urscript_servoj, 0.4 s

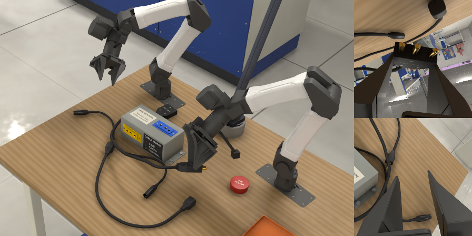R joints -33 -31 138 42 38 92, 326 -279 195, 69 49 -53, 72 -48 50, 43. L joints 61 -16 140 17 135 4, 296 117 93, 83 -6 -55, 38 78 49, 53. Camera 1180 922 1234, -55 -55 -63, -74 67 6
servoj([-0.5685, -0.5389, 2.4004, 0.7344, 0.6714, 1.6030]) # right
rq_move(109) # right
servoj([1.0623, -0.2869, 2.4406, 0.2975, 2.3475, 0.0717]) # left
rq_move(74) # left

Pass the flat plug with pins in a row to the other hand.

servoj([-0.4084, -0.3443, 2.1667, 0.9278, 0.6282, 1.5158]) # right
servoj([1.1325, -0.3372, 2.5046, 0.1690, 2.4372, -0.2357]) # left
rq_move(108) # left
